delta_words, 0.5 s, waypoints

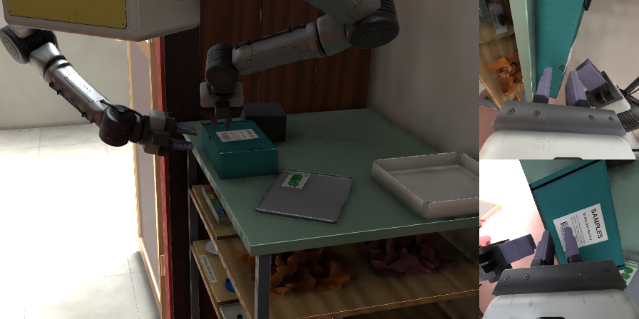R -40 454 1391, -4 86 50, 100 0 8, 21. L -115 497 1380, 93 26 25, 25 -97 7, 26. Base. Camera 563, 0 37 93, 100 -1 0

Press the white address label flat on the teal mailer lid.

R right 33 up 68 near 58 tipaway 0 open 40 L left 53 up 52 away 11 tipaway 0 open 34 B500500500
